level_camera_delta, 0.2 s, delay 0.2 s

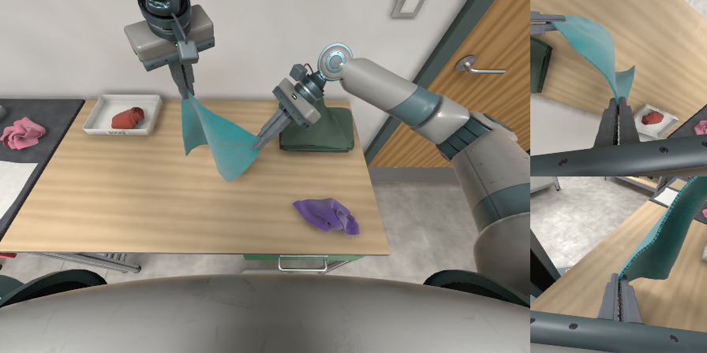R -19 463 369, -67 66 -34, -46 0 89, 3. L -180 330 416, -19 95 26, -80 0 -59, 4. Base. Head 0 60. Camera 1509, 0 87 50, 100 0 0

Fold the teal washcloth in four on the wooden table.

R537483542509492483501 L510509487495461495502 B500500500
